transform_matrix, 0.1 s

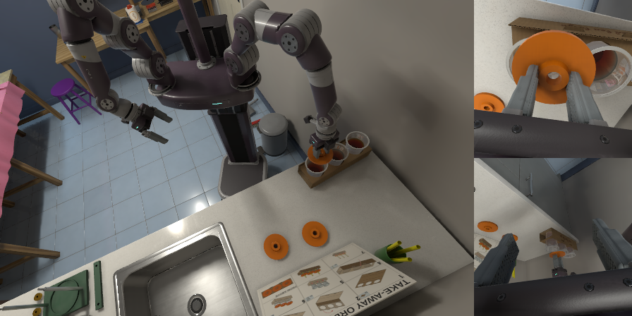R 288 -117 347, -5 53 -85, -100 -8 1, 94. L 288 495 170, 5 3 -100, -49 87 0, 38. Base. Camera 781 347 998, -48 -21 -85, -11 98 -18
right matrix: 0.067 -0.996 -0.053 0.288 -0.843 -0.085 0.532 -0.117 -0.534 0.009 -0.845 0.347; gripper: 0.094
left matrix: -0.868 -0.494 0.053 0.288 -0.494 0.869 0.026 0.495 -0.059 -0.004 -0.998 0.170; gripper: 0.038
base: 0.000 0.000 0.000

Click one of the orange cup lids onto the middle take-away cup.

left matrix: -0.868 -0.494 0.054 0.283 -0.494 0.869 0.025 0.507 -0.059 -0.005 -0.998 0.168; gripper: 0.028
